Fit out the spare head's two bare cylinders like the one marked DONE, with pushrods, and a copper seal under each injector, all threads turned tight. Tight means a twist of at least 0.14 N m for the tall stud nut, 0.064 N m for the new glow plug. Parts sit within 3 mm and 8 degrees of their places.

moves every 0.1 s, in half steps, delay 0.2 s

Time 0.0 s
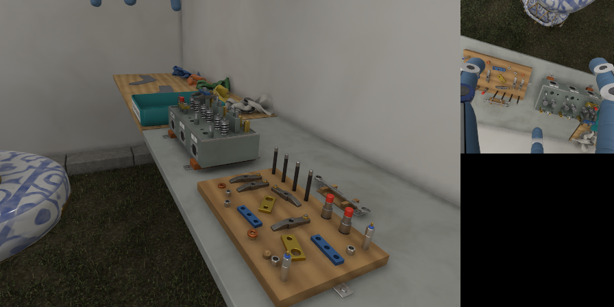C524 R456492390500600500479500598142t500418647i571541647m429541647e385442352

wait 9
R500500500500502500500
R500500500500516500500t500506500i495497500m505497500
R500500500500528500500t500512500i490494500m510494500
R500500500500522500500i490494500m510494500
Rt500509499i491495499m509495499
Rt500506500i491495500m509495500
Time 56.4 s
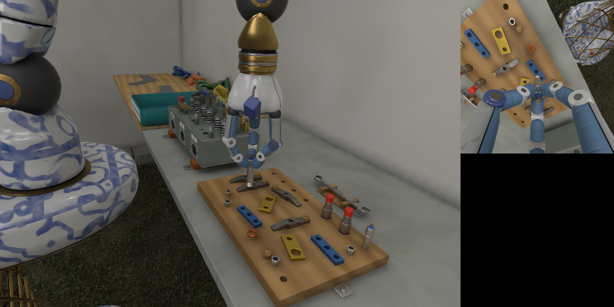C524 R509554368502600500418502558007t500489646i510506646m490506646e440447372

R461484604501464502500
R461484604501464502500
R460484604501464502500
R460484604500464500500
R461482604502464499500
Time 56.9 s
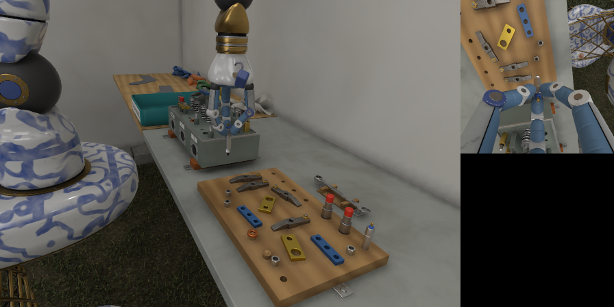C524 R499549395501600499404501528007t500489646i510506646m490506646e431444376

R463482603503464501500
R463484603501464502500
R461486604501464502500
R461484604501464502500
R461482604500464500500
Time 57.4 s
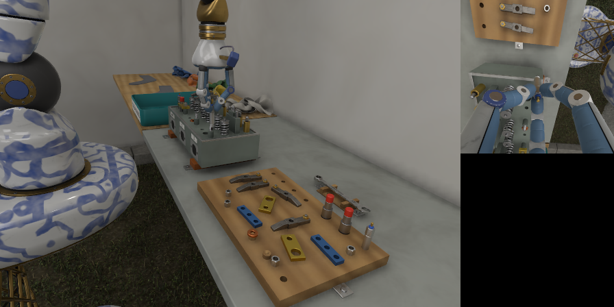C524 R488545423501600499400501494007t500489646i510506646m490506646e429445380

R461484604500464500500
R461484604503464501500
R461486604503464501500
R461494604501464502500
R462506601500464500500e520526560
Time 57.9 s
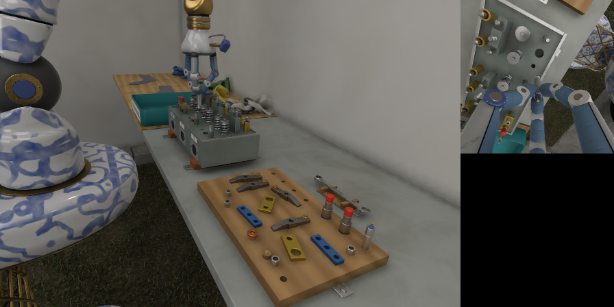C524 R477541451501600499408501462007t500489646i510506646m490506646e433447389

R469536584502464499500
R476564562503468501500
R487568536503482501500
R497554515502494499500
R500530500
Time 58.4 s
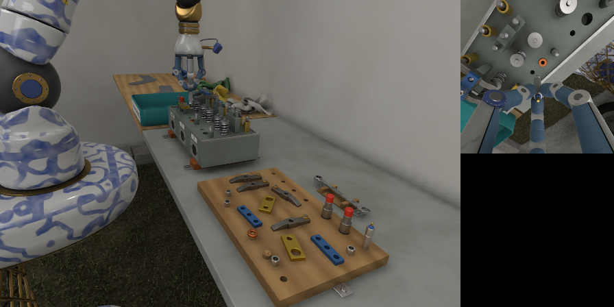C524 R468547474501600499424500435007t500489646i510506646m490506646e440454404

hold
hold
R500500500
hold
R499506498501500502500
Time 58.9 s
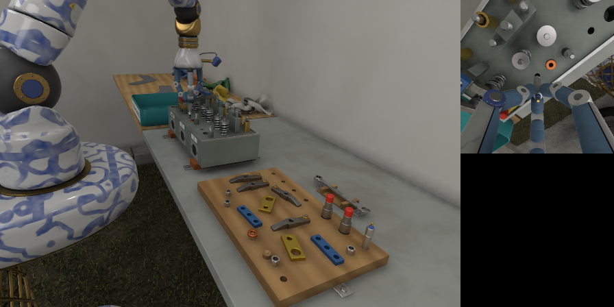C524 R468554476501600500426501433007t500489646i510506646m490506646e442457407

R499512498
R499514498501500502500
R500512500
R500510500
R502508499
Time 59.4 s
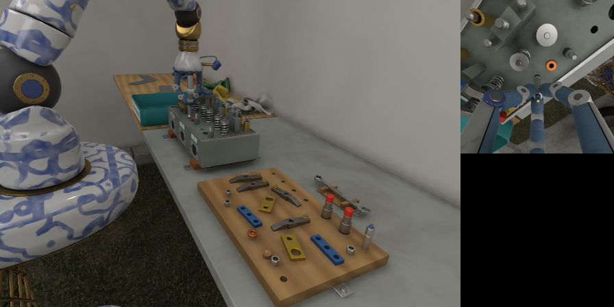C524 R467557476500600500426500432007t500489646i510506646m490506646e442457407

hold
R500502500500502500500
R500502500500516500500
R499500498500536500500
R499500498500568500500
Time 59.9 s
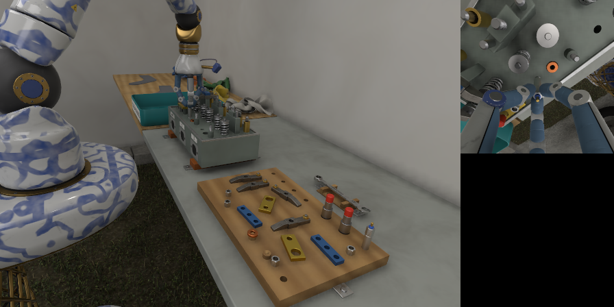C524 R468559476500600500425500434007t500489646i510506646m490506646e443458408

R499500498500596500500
R500500500500610500500
R500500500500612500500
R500500500500610500500
R500500500500612500500e475500513
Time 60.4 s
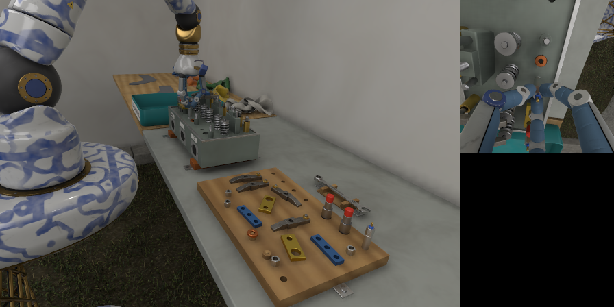C524 R468559476500600501400500503007t500489646i510506646m490506646e440457409

R500500500501612502500
R500500500501612502500
R500500500498612501500
R500500500498612501500
R500500500500610500500i486493492m512491492
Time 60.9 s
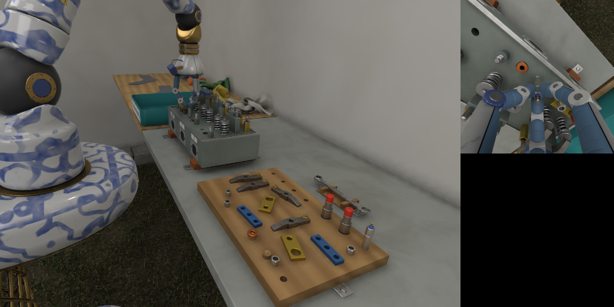C524 R468559476500600501450499587007t500489646i510506646m490506646e434457412

R500500500500610500500
R500500500500612500500e474502516
R500500500500612500500
R501500502500612500500
R503500501500612500500
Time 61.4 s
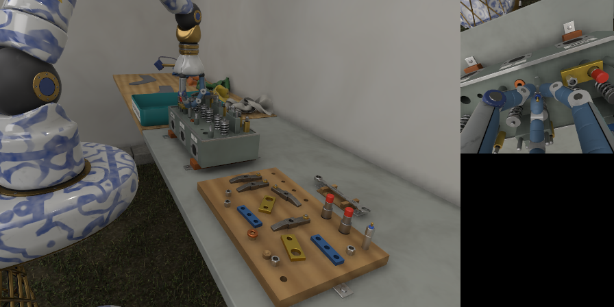C524 R467559476500600501548499588007t500489646i510506646m490505646e429457415

R502500499500612500500
R502500499500612500500
R502500499500610500500
R502500499500610500500e474510516
R502500499500612500500
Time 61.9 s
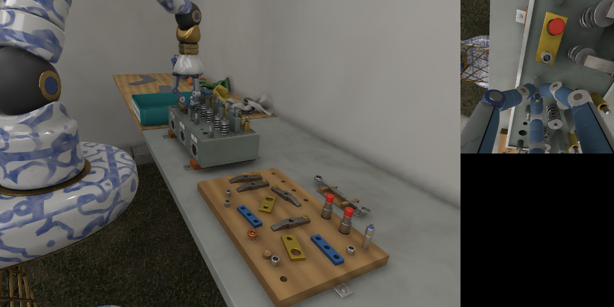C524 R467559476500600501600500505007t500489647i510506646m490505646e423458418

R502500499500612500500i487494493m513493492
R502500499500612500500
R502500499500612500500
R502500499500612500500
R502498499500604500500e473516521
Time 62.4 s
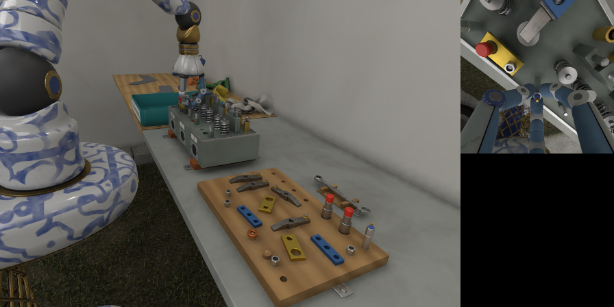C524 R467559476500600501557501418007t500489647i510506646m490505646e417461422

R502498499500566500500
R502498499500526500500
hold
hold
R502500499500496500500t500509496i491495495m510494495
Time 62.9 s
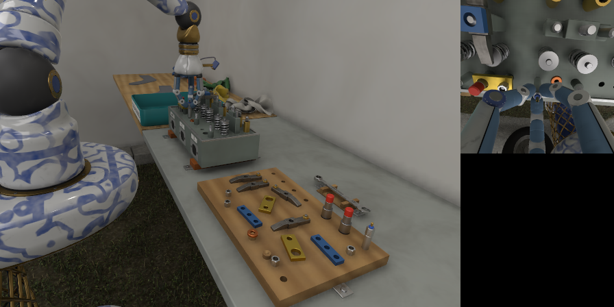C524 R467559476500600501500501400007t500489647i510506646m490505646e412463426

R500500500498490501500t500503498i497498498m504498498
R500498500498470501500t500499500i501500500m499500500
R500500500500444500500t500499500i501501500m499501500
R499500498502416499500t500498500i502501500m499501500
R499500498500396500500t500498500i502501500m499502500
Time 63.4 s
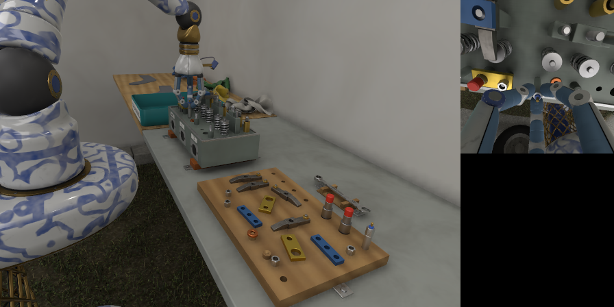C524 R467559476500600500515500401010t500488647i511507647m488506647e413463426

R500500500500388500500t500494500i505502500m496503500
R500500500500388500500t500494499m496503499
R500498500500388500500t500496500i503501500m497502500
R500498500500386500500t500499500m499501500
R502498499501386502500e520492487
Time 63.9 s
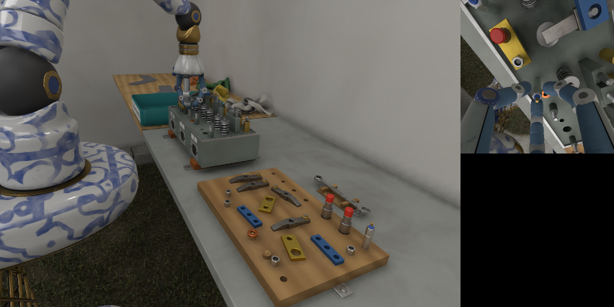C524 R467559476500600500589500454020t500481647i515509647m484509647e419460421

R502500499501386502500
R500500500500386500500
R500500500502388499500
R499498498500386500500
R499500498500386500500
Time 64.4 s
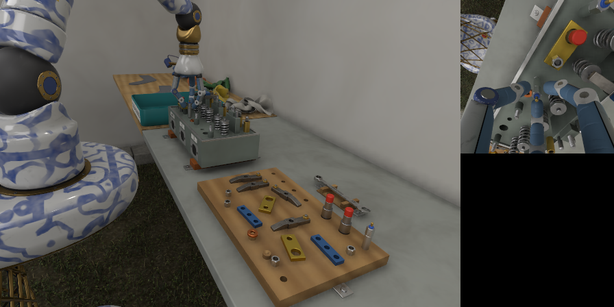C524 R467559476500600500584500554021t500481647i516509647m484509647e425458418

R500500500500386500500
R500500500500388500500
R500498500500388500500e516500492
R500498500500386500500
R500500500500386500500
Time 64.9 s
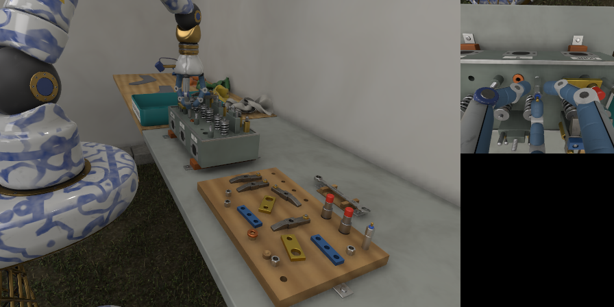C524 R467559476500600500497500600021t500481647i516509647m484509647e431457414

R500500500500386500500
R500500500500386500500
R500500500500386500500
R500500500500388500500
R500500500500388500500e516500492
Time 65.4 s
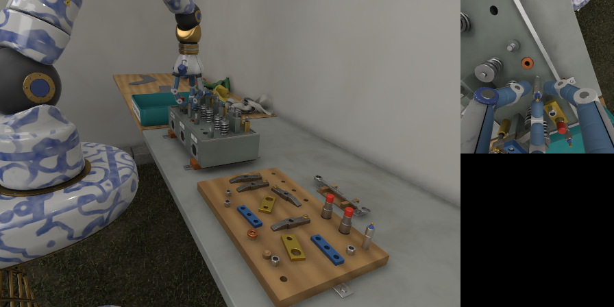C524 R468559476500600500412500548021t500481647i516509647m484509647e436457411

R500498500500386500500
R500498500500394500500
R502500499501432502500
R499500498
R499500498502496499500
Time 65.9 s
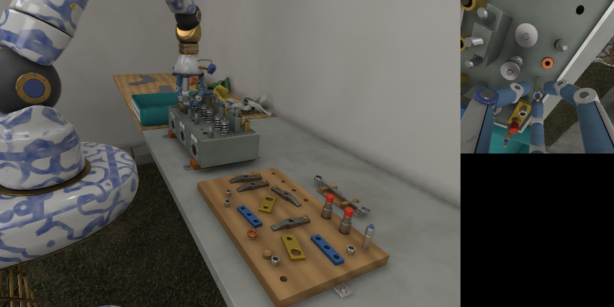C524 R468559476500600500411500454021t500481647i516509647m484509647e441457409

hold
hold
R500500500500502500500t500503500i498499500m503499500
R500498500500504500500t500505500i496497500m505497500
R500498500500504500500t500505500
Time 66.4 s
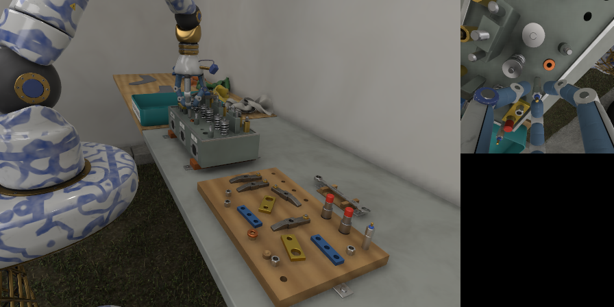C524 R468559476500600501414501449021t500481647i516509647m484509647e442457408

R500500500500508500500t500505500i495497500m505497500
R500500500500528500500t500505500i495498500m505497500
R500500500498552501500t500505500i495498500m501499500
R500500500498580501500t500502499i497499498m504498498
R500502500500600500500t500506496i492495495m509494494
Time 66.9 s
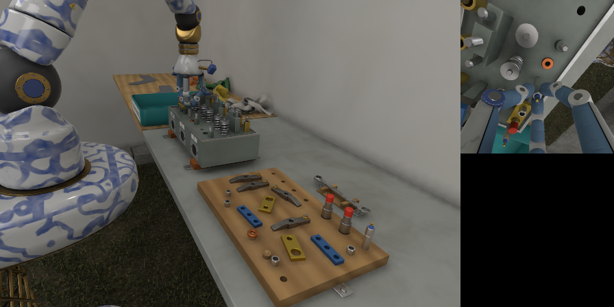C524 R468559476500600501407501463009t500488647i511506647m489507648e441457408

R498500501500610500500t500510494i487492491m514491491
R500500500500614500500t500511494i486492491m515491491e475500513
R500500500500614500500m514491491
R500498500500614500500
R500498500500614500500m513492492
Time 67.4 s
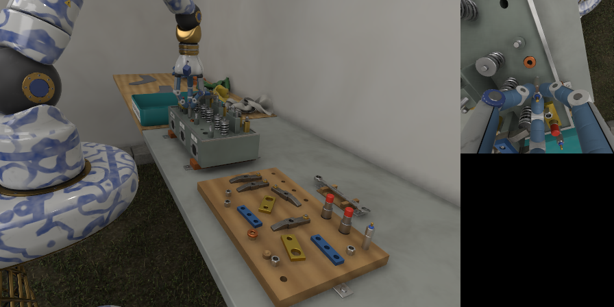C524 R468559476500600501415500553007t500489646i510505646m490506646e437457411

R500498500500614500500
R500498500500612500500
R500498500501612502500
R500498500501614502500e476502515
R500498500498614501500
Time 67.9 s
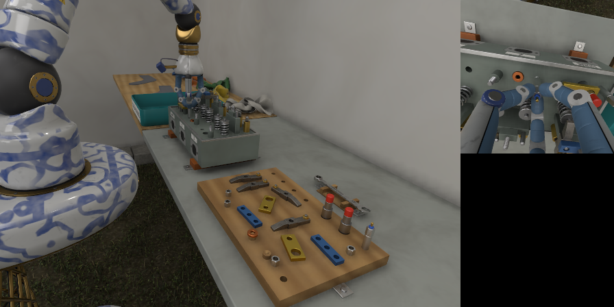C524 R467559476500600500502500600007t500489646i510505646m490506646e431457414

R500498500498614501500
R500498500500614500500
R500500500500614500500
R500500500500614500500
R500498500500614500500
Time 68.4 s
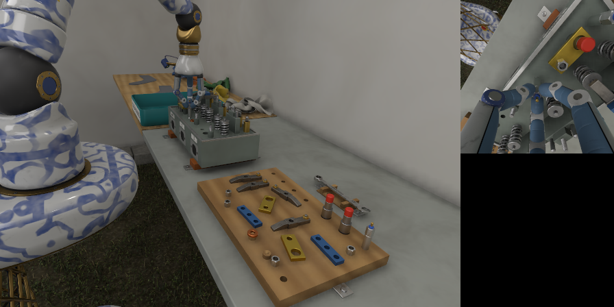C524 R467559476500600500587500548007t500489646i510505646m490506646e426458417

R500498500500614500500e473508517
R500500500500612500500
R500498500500614500500
R500498500498614501500
R500500500498614501500
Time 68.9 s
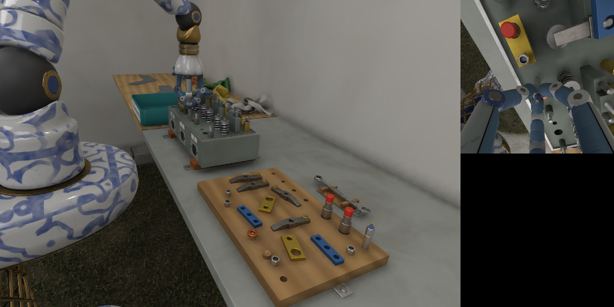C524 R467559476500600501586501449007t500489646i510505646m490506646e420460421

R500498500499614498500
R500498500499606498500e469516518
R500498500500566500500
R500498500500526500500i486494492m513491492
hold
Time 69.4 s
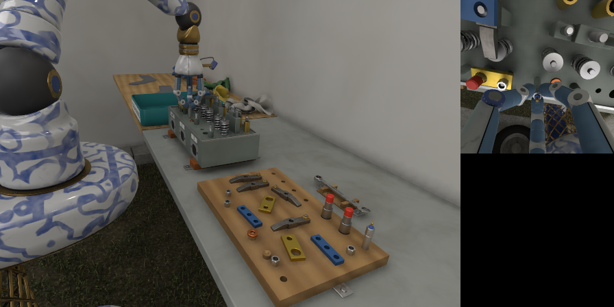C524 R467559476500600500506500400007t500489646i510505646m490506646e413463425

Rt500507496i491496495m509493495
Rt500505497i493497496m507495496
R500498500500498500500t500502499i498499499m502498499
R500498500500492500500t500499500i501500500m500500499
R500500500500470500500t500499500i501500500m499501500
R500500500500444500500t500498500i501501500m499501500
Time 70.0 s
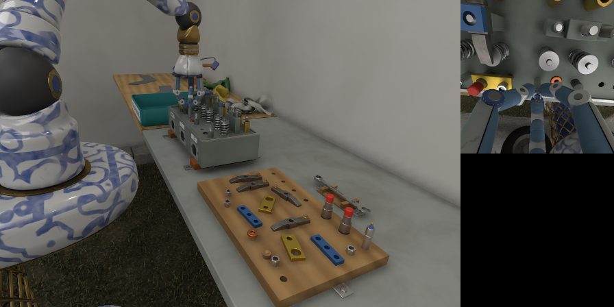C524 R467559476500600500501500400008t500488646i511506646m490506647e412464426

R500500500500418500500t500498500i502501500m498501500
R502498499500398500500t500495500i504502500m496503500
R502498499502388499500i504502500
R500500500503386501500m497502500
R500500500500386500500
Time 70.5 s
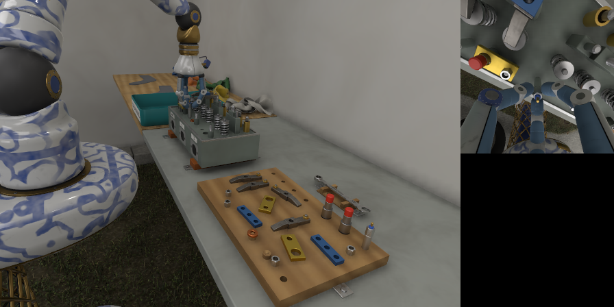C524 R467559476500600500555500417015t500485647i513508647m487508647e416461423

R500500500500386500500e519494488
R500498500500388500500
R499500498500388500500
R500500500500386500500
R500498500500386500500
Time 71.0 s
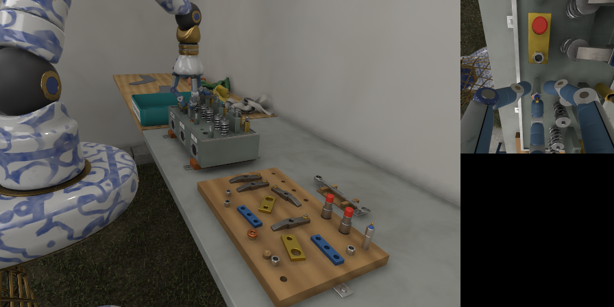C524 R467559476500600500600500505021t500482646i516509647m484510647e422459419

R500498500500386500500
R499500498500386500500
R502500499500386500500
R500500500500388500500
R500500500500388500500e516498492
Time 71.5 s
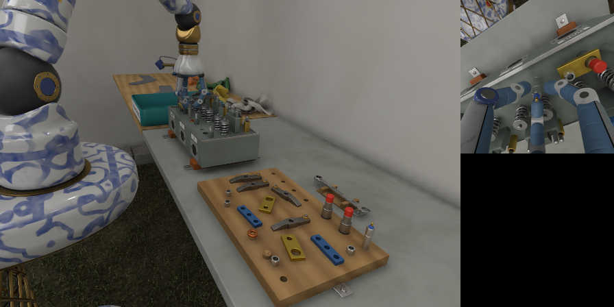C524 R467559476500600500546500589021t500482646i516509647m484510647e429458415

R500498500500386500500
R500498500500386500500
R500500500500386500500
R499500498500386500500
R499500498500386500500
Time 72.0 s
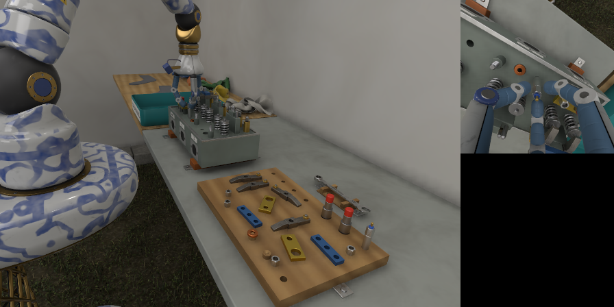C524 R468559476500600500447500585021t500482646i516509647m484510647e434457413

R500500500500386500500
R500500500500386500500e516502492
R500500500500386500500
R500498500500394500500
R502498499500434500500
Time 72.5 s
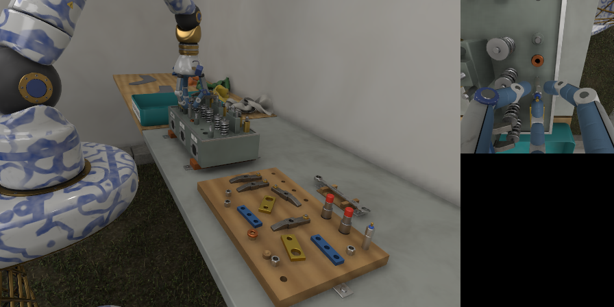C524 R467559476500600500400500497021t500482646i516509647m484510647e439457410

R502500499500476500500
hold
hold
Rt500503500i497498500m503498500
R499498498500502500500t500505500i495497500m505497500
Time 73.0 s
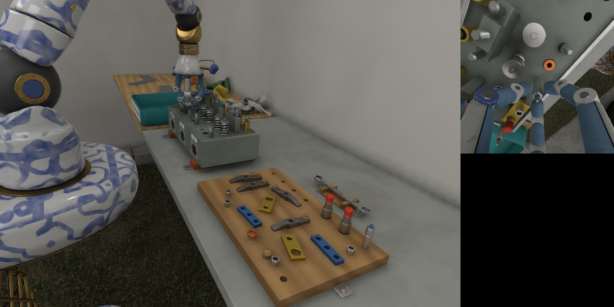C524 R468559476500600500414500449021t500482646i516509647m484510647e442458409

R500498500500504500500
R500500500500508500500t500505500i495497500m505497500
R500500500500528500500t500505500i495497499m505497499
R500500500500552500500t500505500i495497499m501499499
R500500500500580500500t500503498i494497497m506496497
R500500500500602500500t500507495i489495493m511493493
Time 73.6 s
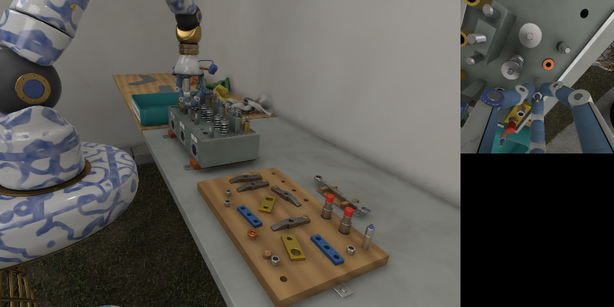C524 R468559476500600500409500458010t500488647i511506647m489507648e442458409

R498500501500610500500t500510493i485492490m516490490
R500500500500612500500i486492491m514491491
R500498500500614500500t500510495e475498513
R500498500500614500500
R500498500500614500500i486493492
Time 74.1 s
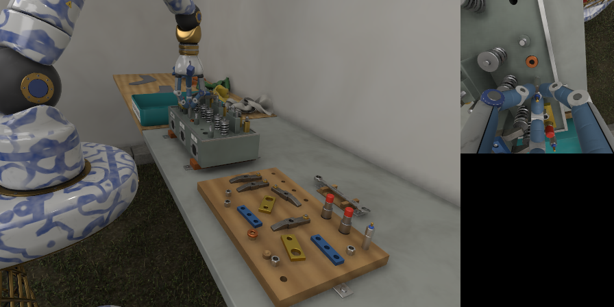C524 R468559476500600500410500543007t500489646i510505646m490506646e437457411

R500498500500614500500
R500498500500614500500
R500498500500614500500
R500498500500614500500
R500498500500614500500e474504516
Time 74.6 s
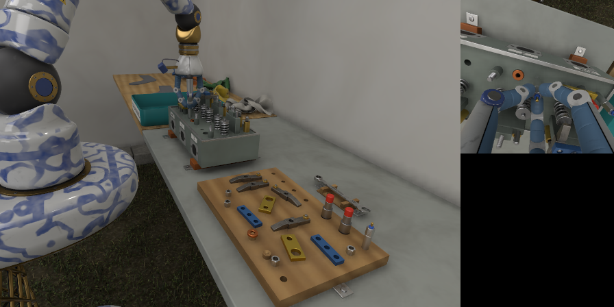C524 R467559476500600501492500600007t500488646i510505646m490506646e431457414

R500498500500614500500
R500498500500614500500
R502500499500614500500
R500500500500614500500
R500498500500614500500
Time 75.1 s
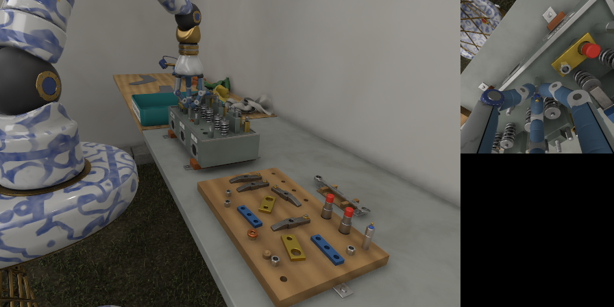C524 R467559476500600500582500558007t500488646i510505646m490506646e426458417

R500498500500612500500
R500500500500612500500e473510517
R500500500500614500500
R500498500500614500500
R500498500500614500500
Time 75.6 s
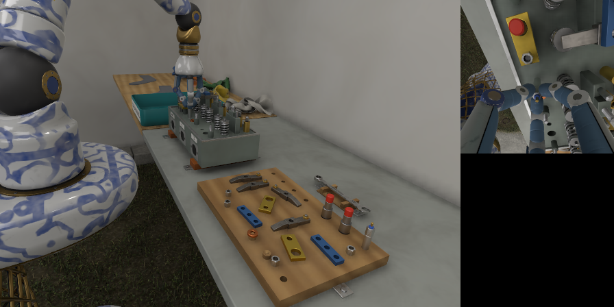C524 R467560476500600500591500459007t500488646i510505646m490506646e420460421

R500498500500614500500
R500498500500606500500e472516519
R500498500500566500500
R500498500500526500500
hold
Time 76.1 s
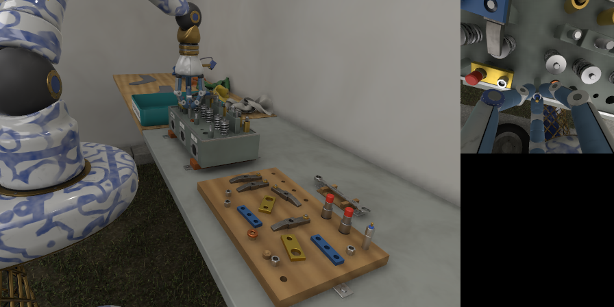C524 R467560476500600500513500401007t500489646i510505646m490506646e413463425

hold
R500498500500496500500t500507496i490495494m510494494
R500498500500492500500t500502499i496498498m504498498
R500498500500470500500t500499500i501500500m499500500
R500500500500444500500t500499500i501500500m499501500
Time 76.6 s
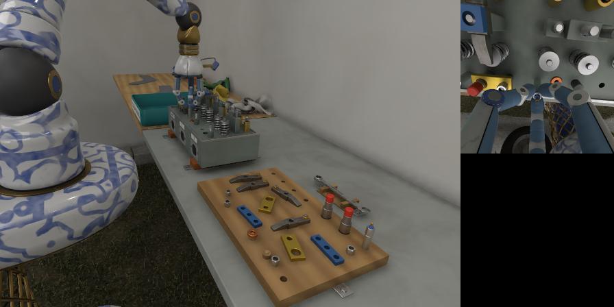C524 R467560476500600500502500400007t500489646i510506646m490506646e412464426

R500500500500418500500t500498500i502500500m499501500
R500500500500398500500t500498500i502501500m498502500
R500498500500388500500t500495500i505502500m496503500
R500498500502386499500i504502499m496503499
R500498500502386499500m498502500
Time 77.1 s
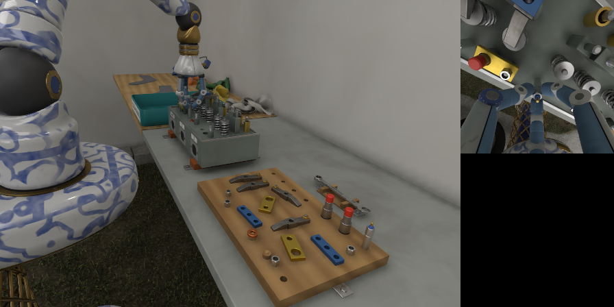C524 R467560476500600500556500417013t500486646i512507647m487507647e416462423

R501500497500386500500i501501500
R502500499500388500500e520494490
R500500500500388500500
R499500498500386500500
R499500498500386500500
